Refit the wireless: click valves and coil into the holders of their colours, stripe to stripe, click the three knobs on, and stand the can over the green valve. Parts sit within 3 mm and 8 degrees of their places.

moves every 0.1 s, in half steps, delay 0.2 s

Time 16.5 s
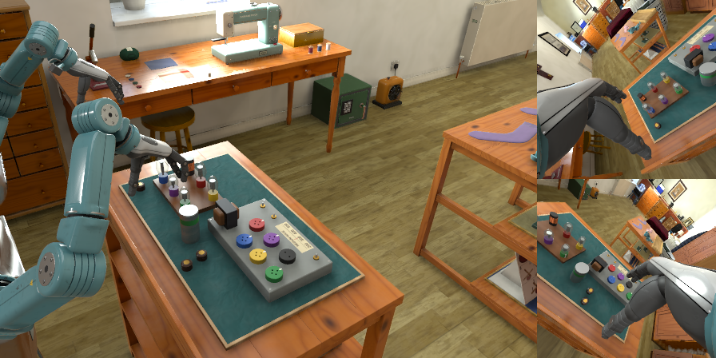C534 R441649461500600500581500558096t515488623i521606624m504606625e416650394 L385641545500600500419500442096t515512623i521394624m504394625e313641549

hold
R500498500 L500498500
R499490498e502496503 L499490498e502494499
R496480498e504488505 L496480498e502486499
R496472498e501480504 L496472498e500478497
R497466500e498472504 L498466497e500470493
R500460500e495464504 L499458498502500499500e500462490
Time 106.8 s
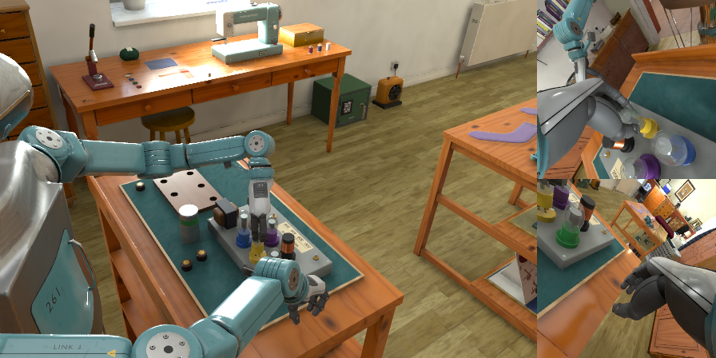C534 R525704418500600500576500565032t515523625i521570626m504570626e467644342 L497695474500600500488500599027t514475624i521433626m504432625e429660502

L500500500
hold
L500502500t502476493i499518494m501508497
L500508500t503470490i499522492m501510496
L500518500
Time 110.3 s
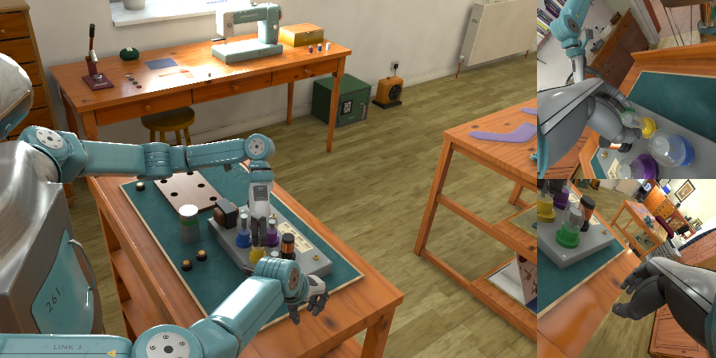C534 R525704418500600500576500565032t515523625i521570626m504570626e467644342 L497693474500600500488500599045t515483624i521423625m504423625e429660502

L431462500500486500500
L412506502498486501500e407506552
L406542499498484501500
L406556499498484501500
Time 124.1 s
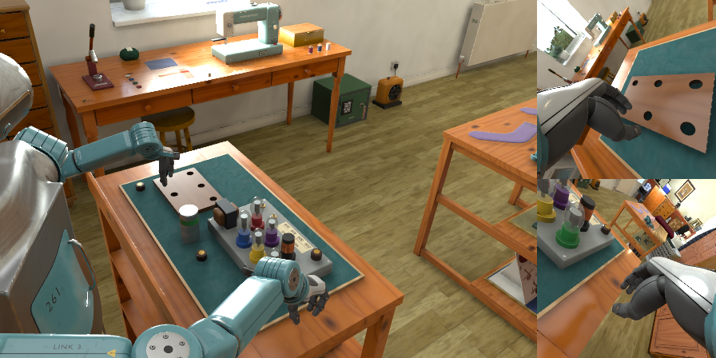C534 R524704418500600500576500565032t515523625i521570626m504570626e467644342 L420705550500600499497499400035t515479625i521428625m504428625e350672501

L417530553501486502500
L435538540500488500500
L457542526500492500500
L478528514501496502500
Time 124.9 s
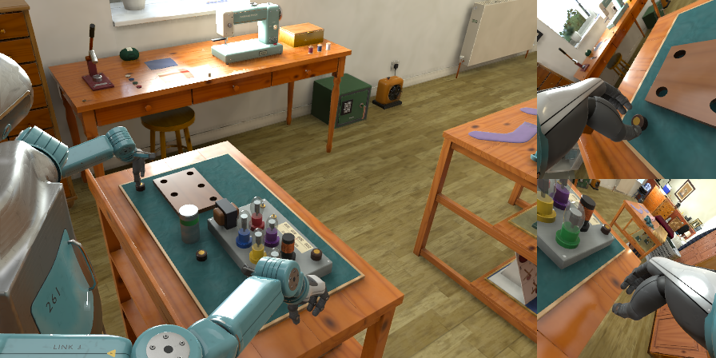C534 R525704418500600500576500565032t515523625i521570626m504570626e467644342 L398716565500600500509500400035t515479625i521428625m504428625e343673494

hold
L502498499
hold
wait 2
L502508499t500501500i500499500m500499500
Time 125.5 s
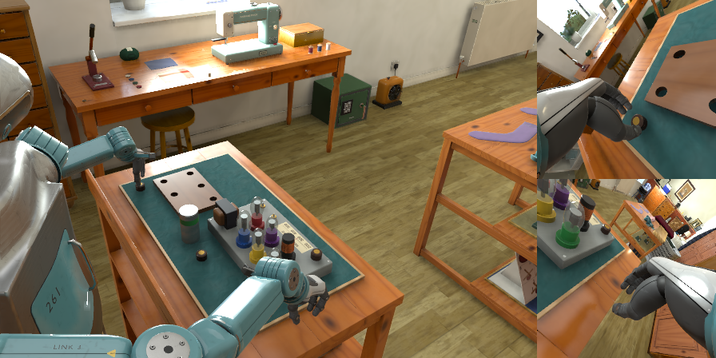C534 R525704418500600500576500565032t515523625i521570626m504570626e467644342 L398716565500600500510500400035t515479625i521428625m504428625e343673494

L502516499
L500524497
L502526499
L500522500
L500514500
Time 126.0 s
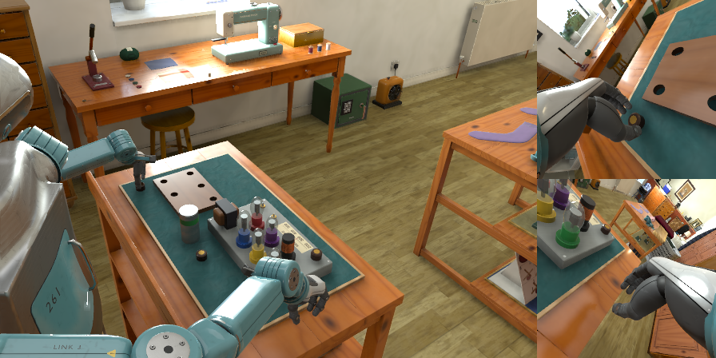C534 R525704418500600500576500565032t515523625i521570626m504570626e467644342 L398720564500600500509500400037t515479625i521428625m504427625e343675493

L500508500
hold
hold
hold
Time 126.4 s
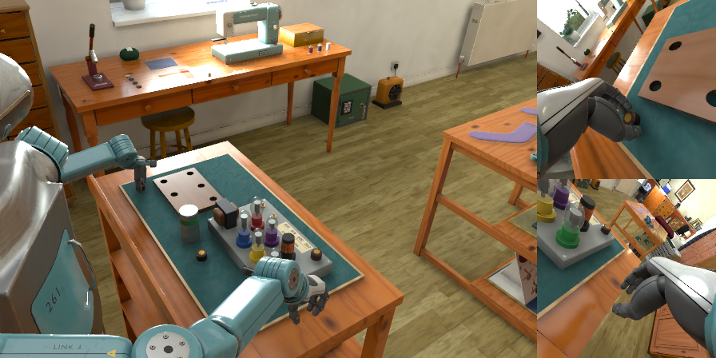C534 R525704418500600500576500565032t515523625i521570626m504570626e467644342 L398723564500600500509500400037t515480625i521427625m504427625e344675493

Lt500494500i500506500m500505500
Lt500488500i500511500m500511500
Lt500487500i500512500m500512500
Lt500498500i500501500m499500500
Lt500492497i499503498m500500499
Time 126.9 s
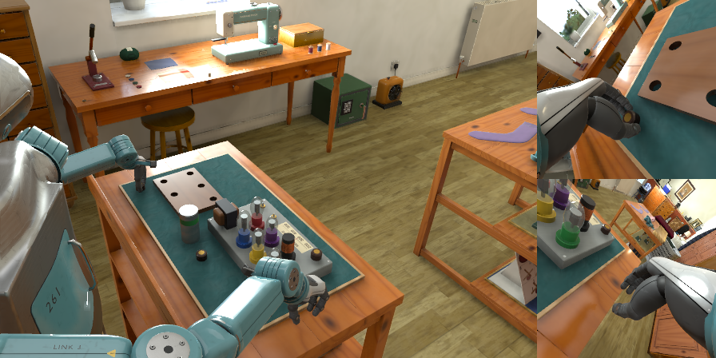C534 R525704418500600500576500565032t515523625i521570626m504570626e467644342 L398723564500600500509500400025t515474625i521434626m504433625e344675493

Lt501484494i499508496m500502497
Lt502481493i499512496m500505497
Lt501483495m500506498
L506486498t501483495i499513496m501507498
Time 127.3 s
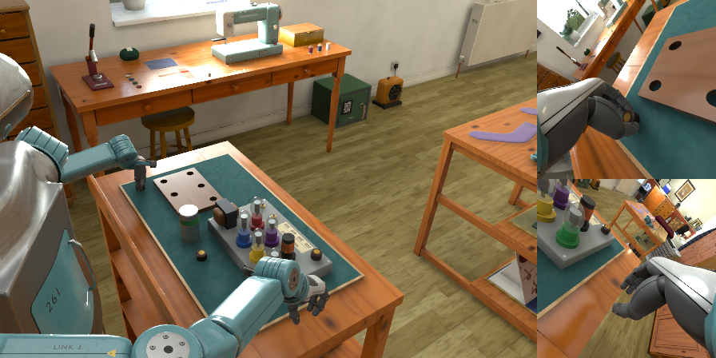C534 R525704418500600500576500565032t515523625i521570626m504570626e467644342 L398723564500600500509500400023t515471624i521434625m504433625e344675493

L518462494
L542450487e516490525
L571454478e534494537
L592466473e552500541
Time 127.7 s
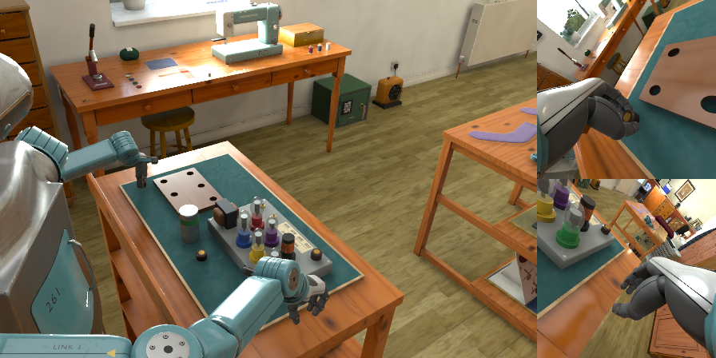C534 R524704418500600500576500565032t515523625i521570626m504570626e467644342 L403716563500600500510500400022t515471624i521434625m504433625e345674495

L598476471e564502540
L599480470e570500538
L598482468e573498536
L598484468499500498500e577496535
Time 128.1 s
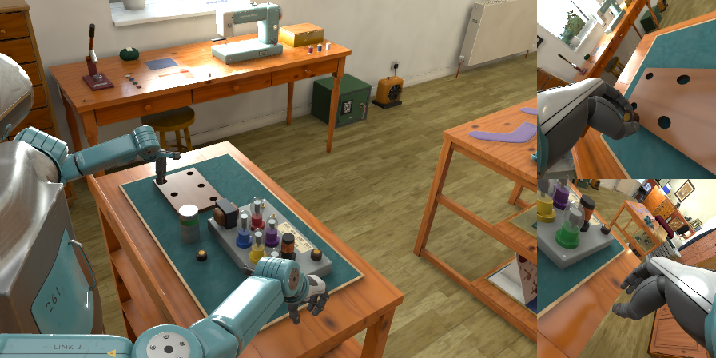C534 R525704418500600500576500565032t515523625i521570626m504570626e467644342 L423710556499600500510500400022t515471624i521434625m504433625e358674504

L598484471
L598484471
L599482470
L599482470
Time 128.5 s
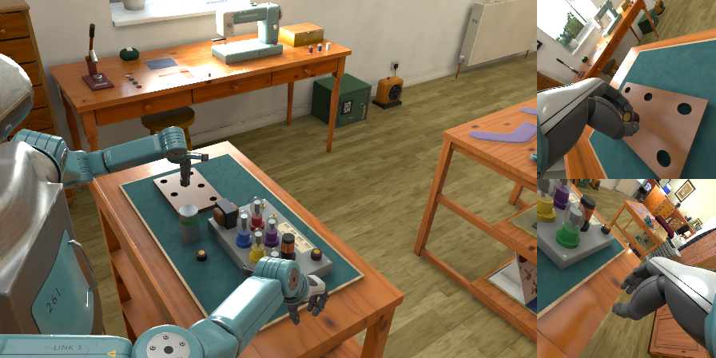C534 R525704418500600500576500565032t515523625i521570626m504570626e467644342 L441707550500600500510500400022t515471624i521434625m504433625e371674509

L598484468
L598484468
L601484469
L601482469
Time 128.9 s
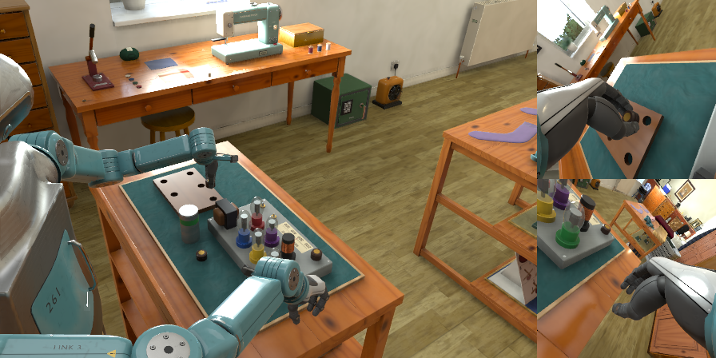C534 R525704418500600500576500565032t515523625i521570626m504570626e467644342 L462704544499600500510500400022t515471624i521434625m504433625e392673511

L600482467
L598484468
L599488470
L587502474
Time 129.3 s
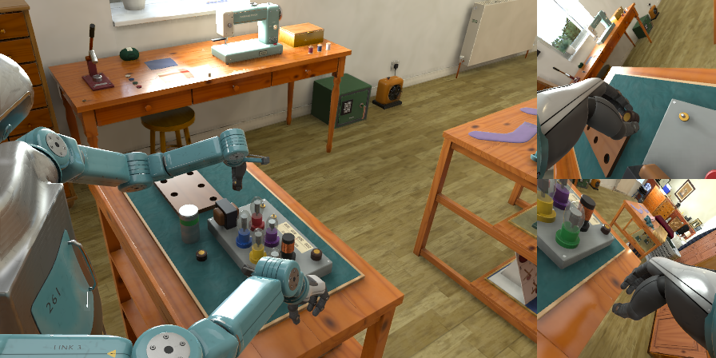C534 R525704418500600500576500565032t515523625i521570626m504570626e467644342 L487700536499600500510500400022t515471624i521434625m504433625e419670502

L562522480
L533526488
L512514496
L503504500
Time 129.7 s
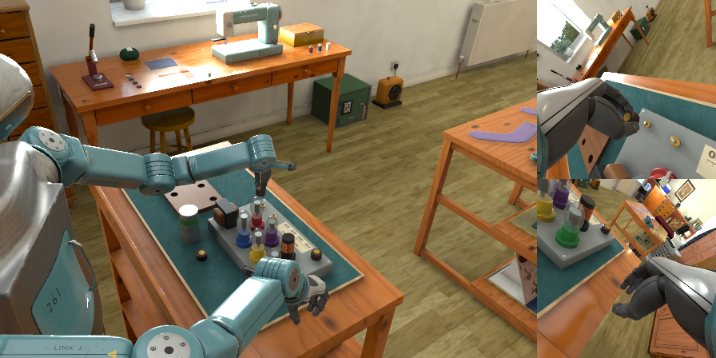C534 R525704418500600500576500565032t515523625i521570626m504570626e467644342 L501703531499600500510500400022t515471624i521434625m504433625e431667495

hold
hold
L500506500
L502512499
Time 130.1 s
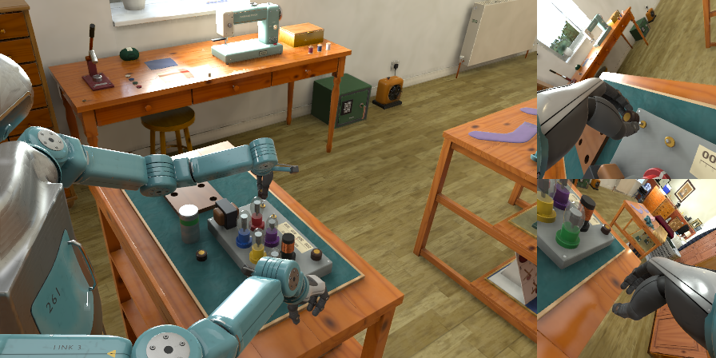C534 R525704418500600500576500565032t515523625i521570626m504570626e467644342 L501703531500600500510500400022t515471624i521434625m504433625e432667494

L500520497
L500526497
L500528500
L498524501
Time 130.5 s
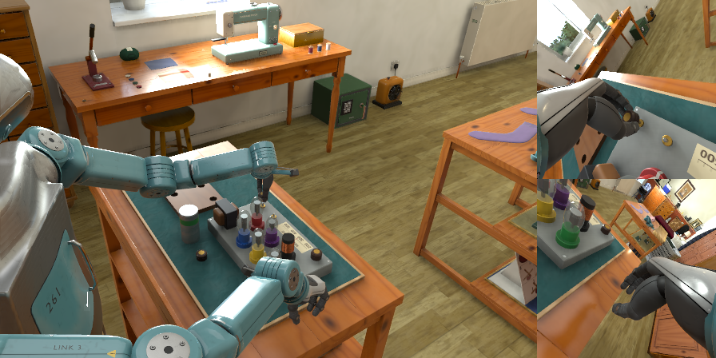C534 R525704418500600500576500565032t515523625i521570626m504570626e467644342 L501707531500600500510500400022t515471624i521434625m504433625e432667494

L498514501
L500506500
hold
hold
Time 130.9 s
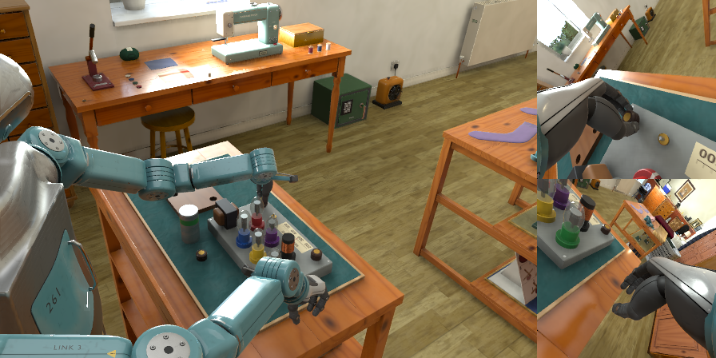C534 R525704418500600500576500565032t515523625i521570626m504570626e467644342 L501711531500600500510500400022t515471624i521434625m504433625e431669493

L500506500t501479493i500515495m500508497
L500514500t502471489i499520493m500511496
L500520500t502470488i499521492
L500522500i499520493
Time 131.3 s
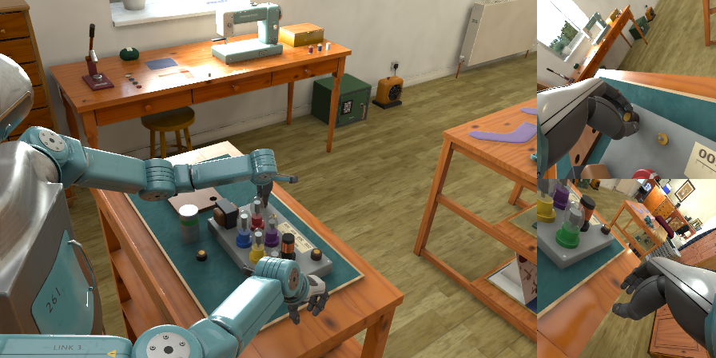C534 R525704418500600500576500565032t515523625i521570626m504570626e467644342 L501712531500600500510500400022t515471624i521435625m504434624e431669492

L500528500t503469488
L498530501
L497530500
hold
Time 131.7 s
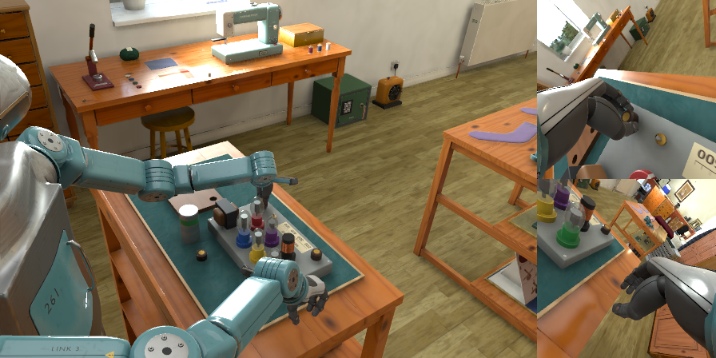C534 R524704418500600500576500565032t515523625i521570626m504570626e467644342 L501713531501600501510501400021t514471624i522436625m504434624e431669492

hold
L498520501
L498512501
L500504500
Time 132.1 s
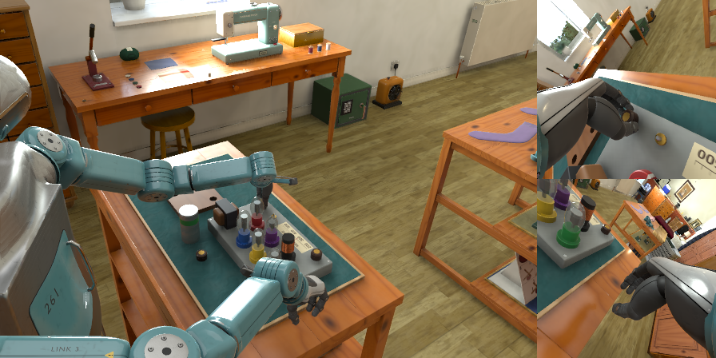C534 R524704418500600500576500565032t515523625i521570626m504570626e467644342 L501713531501600501510500400021t514471624i522436625m504434624e431669492

L500496500t504469487
L498496501e499492506
Le497494507
hold
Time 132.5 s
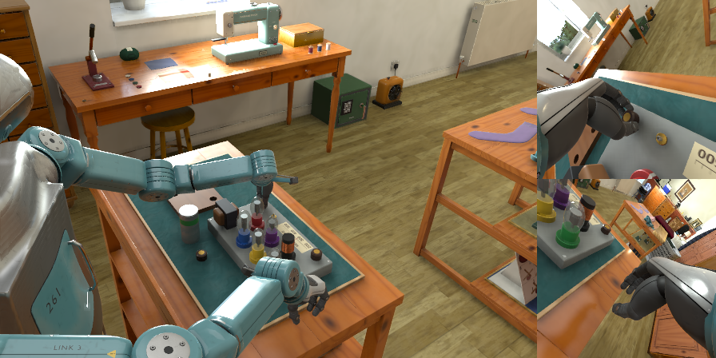C534 R525704418500600500576500565032t515523625i521570626m504570626e467644342 L501712531500600500510500400021t515471624i522436625m504434624e431669493

hold
L500496500
L500494500
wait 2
L500498500t501484495i499510497m500505498
L500502500t501500500i500501500m500501500
Lt500501500i500499500m500499500
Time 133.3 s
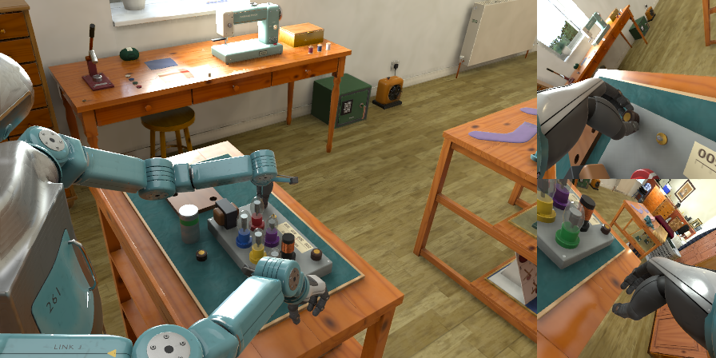C534 R525704418500600500576500565032t515523625i521570626m504570626e467644342 L501712531500600500510500400021t515471624i522435625m504434625e431669493

L500502500t500501500i500498500m500498500
Lt500501500i500498500m500497500
Lt500502500i500497500m500497500
Lt500505500i500496500m500495500
Li499496500m500497500
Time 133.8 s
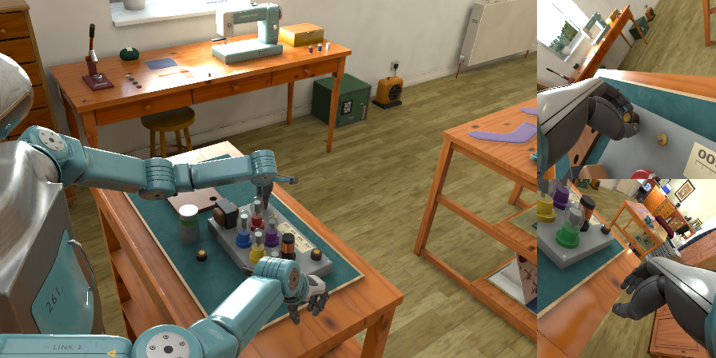C534 R525704418500600500576500565032t515523625i521570626m504570626e467644342 L501712531500600500510500400028t515474624i522432625m503431625e431668493

L497502500t500503500m501499500
hold
hold
hold
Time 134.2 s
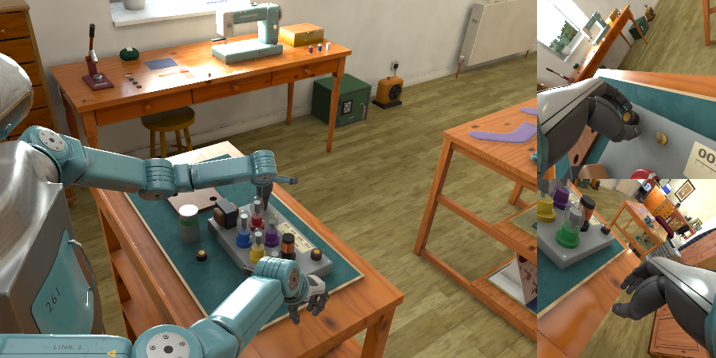C534 R525704418500600500576500565032t515523625i521570626m504570626e467644342 L501712531500600500510500400035t515478624i521429625m504428625e431669493

L500470500
L499436498
L491412491500504500500
L483410480500506500500
L476432473
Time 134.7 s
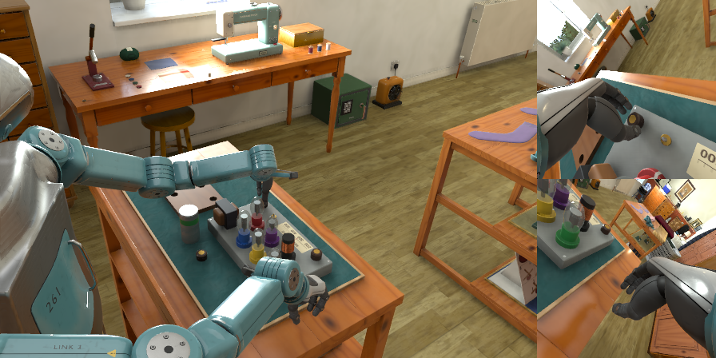C534 R525704418500600500576500565032t515523625i521570626m504570626e467644342 L501703531500600500509500400035t515478624i521429625m504428625e431667495

L474458467500504500500e481496521
L475470466500504500500e469460557
L470476462498504501500e463418581
L450490448498504501500e457406580
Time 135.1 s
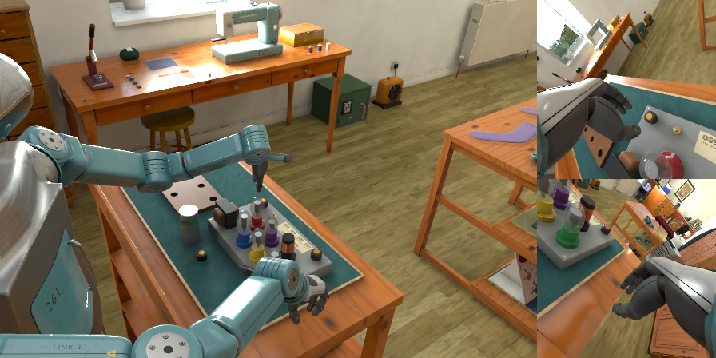C534 R525704418500600500576500565032t515523625i521570626m504570626e467644342 L496690524501600501505501400035t515478624i521429625m504428625e426663502

L432502430498504501500e454420563
L427512422497504502500e464436543
L428516421497504502500e476448528
L430520420497504502500e486458518
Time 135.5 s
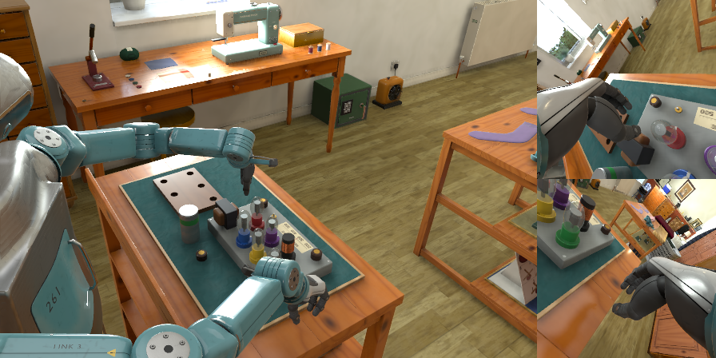C534 R524704418500600500576500565032t515523625i521570626m504570626e467644342 L484688512501600502502502400035t515478624i521428625m504428625e417646516

L430522420497504502500e495466511
L433534425498504501500e502484503
L440550430498506501500e508506494
L452572444498506501500e509524491
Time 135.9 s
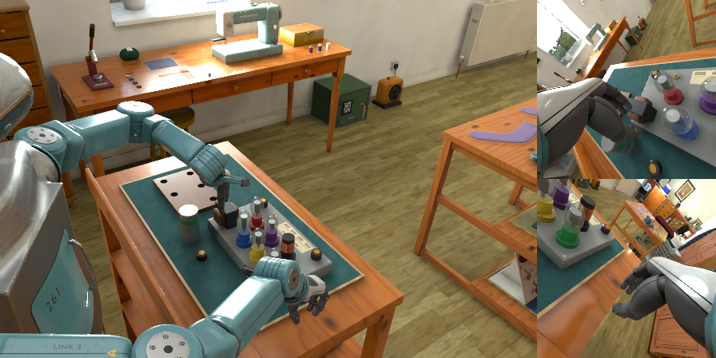C534 R524704418500600500576500565032t515523625i521570626m504570626e467644342 L469692495500600501498501400035t515478624i521428625m504428625e416640519

L465586459498506501500e508538487
L481586477498504501500e506536488
L493574490498504501500
L498544497
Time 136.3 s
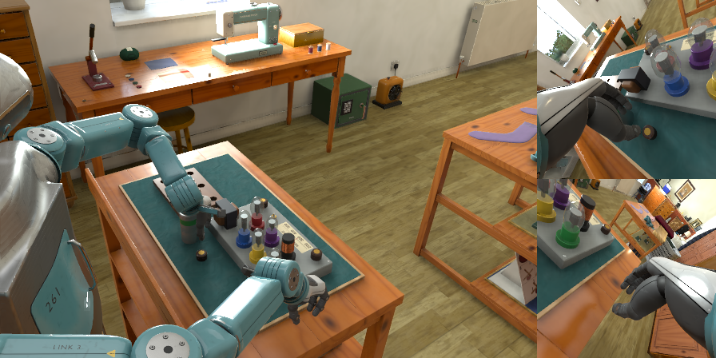C534 R525704418500600500576500565032t515523625i521570626m504570626e467644342 L459708484500600500493500400035t515478624i521428625m504428625e418646516

hold
hold
hold
L501500502
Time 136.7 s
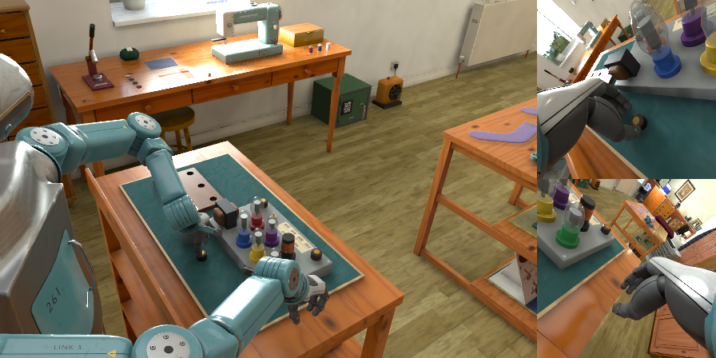C534 R525704418500600500576500565032t515523625i521570626m504570626e467644342 L459716484500600500492500400035t515478624i521428625m504428625e418649515

L501502502t500501500i500499500m500499500
L500508500
L500516500
L502524499
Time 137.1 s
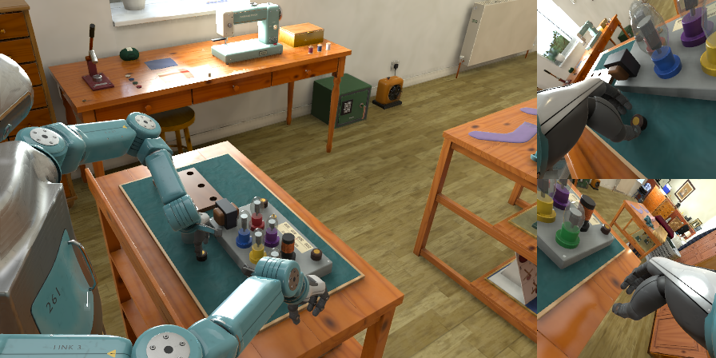C534 R525704418500600500576500565032t515523625i521570626m504570626e467644342 L459717484500600500492500400036t515479624i521428625m504428625e418649515

L502526499
L500522500
L500514500
hold
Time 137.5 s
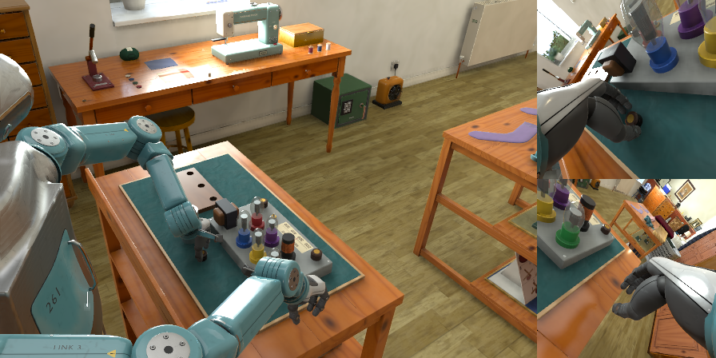C534 R525704418500600500576500565032t515523625i521570626m504570626e467644342 L459722484500600500492500400036t515479624i521428625m504427625e418651514

hold
L500500500
hold
Lt500497500i500502500m500502500
Lt500492500i500508500m500507500
Lt500488500i500512500m500511500
Lt500489500i500511500m500511500
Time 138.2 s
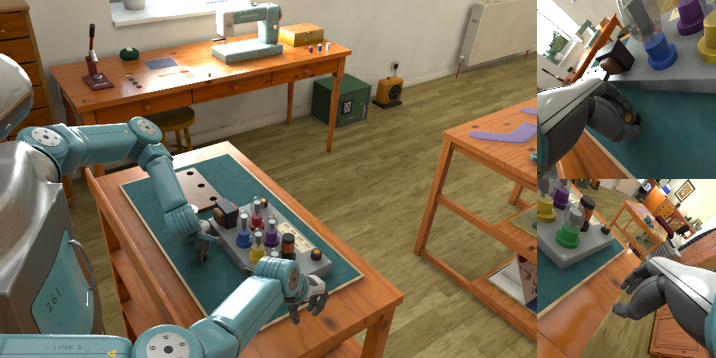C534 R525704418500600500576500565032t515523625i521570626m504570626e467644342 L459723484500600500492500400034t515478624i521428625m504428625e418652514

Lt501498499i499501499m500499500
Lt502489496i499504497m500499498
Lt502482493i499508496m500502497
Lt502482495i499510497m500504498
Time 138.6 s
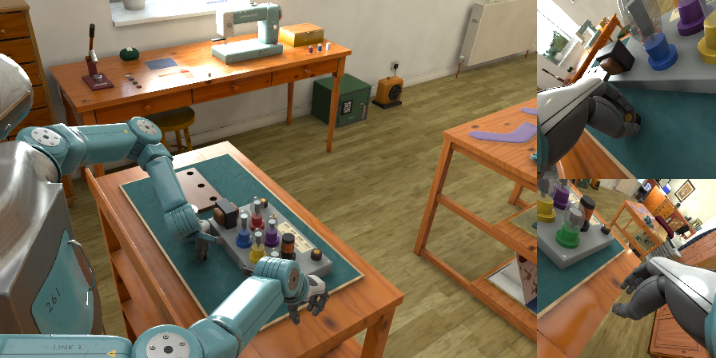C534 R525704418500600500576500565032t515523625i521570626m504570626e467644342 L459722484500600500492500400025t515474625i521434626m504434626e418651514

L500494500t501490498i500509498
L501468502
L505436504
L514412509t501489497i499508498
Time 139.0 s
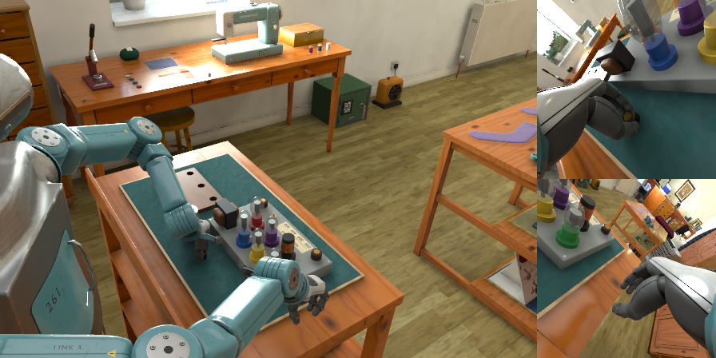C534 R525704418500600500576500565032t515523625i521570626m504570626e467644342 L459720484500600500492500400023t515472624i522434625m504433624e418650515

L525402517e501450514
L540406528t501486496i499509497
L554418540t501485496
L567434548i499511497m500505499
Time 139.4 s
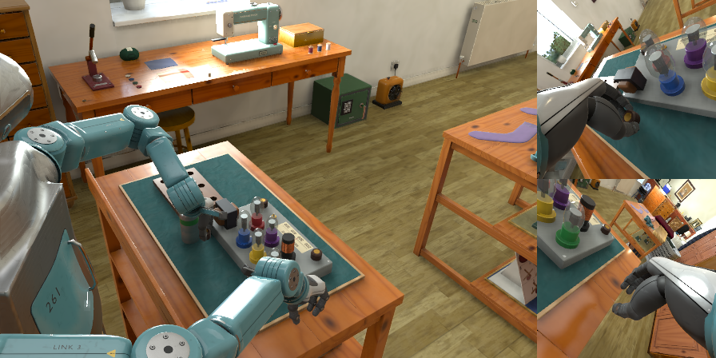C534 R525704418500600500576500565032t515523625i521570626m504570626e467644342 L463702486500600500492500400023t515472624i521434625m504433624e417644517

L576446554t501485496
L583456556t501484496
L585462559t501482495i500512497m501506499
L586466561m501506498
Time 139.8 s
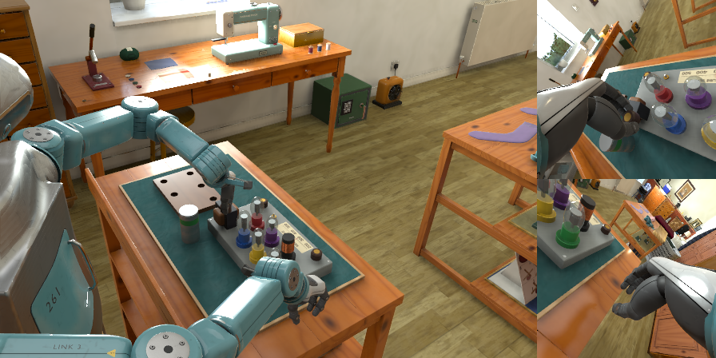C534 R525704418500600500576500565032t515523625i521570626m504570626e467644342 L480688498499600500492500400022t515472624i521434625m504434625e421636517

L585472559
L585492559e540490473
L581520557e545498467
L564556545
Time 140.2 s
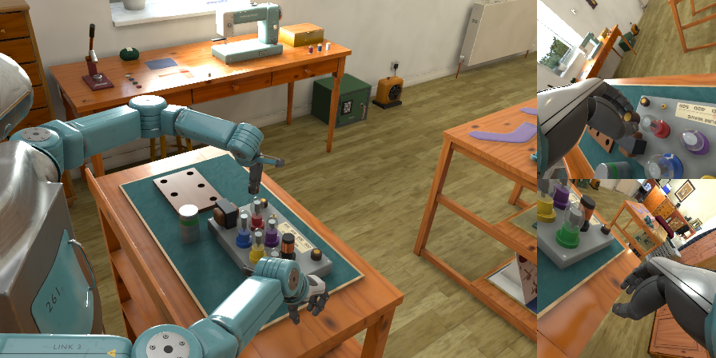C534 R525704418500600500576500565032t515523625i521570626m504570626e467644342 L499682511499600499492499400022t514472624i522435625m504433625e429634512

L541586530
L521594515
L507582507
L501550502
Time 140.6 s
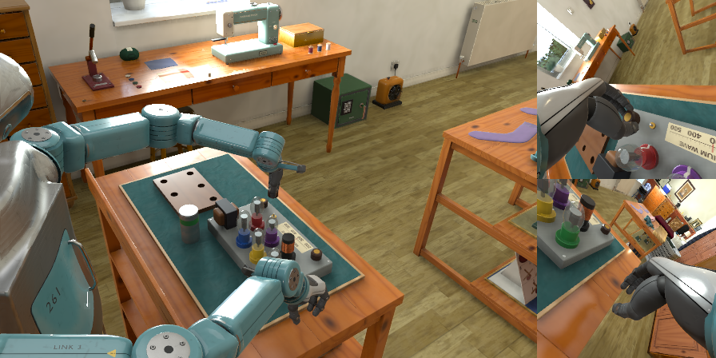C534 R525704418500600500576500565032t515523625i521570626m504570626e467644342 L509697518499600499492499400022t514472624i522435625m504433625e435639505

hold
hold
L499502498t503482494
hold
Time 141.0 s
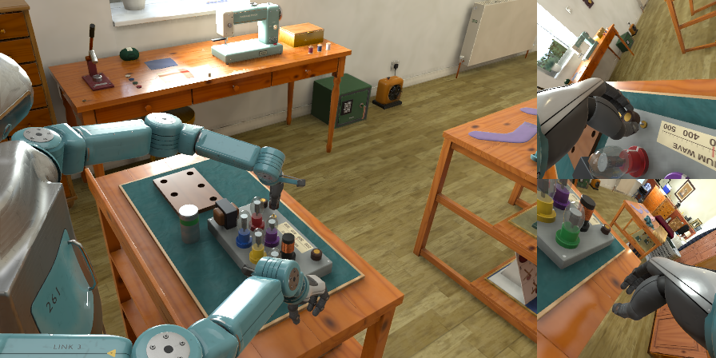C534 R525704418500600500576500565032t515523625i521570626m504570626e467644342 L509703519500600500492500400022t514472624i522435625m504433625e436642504

L500506497
L502512496
L503520498
L502526499
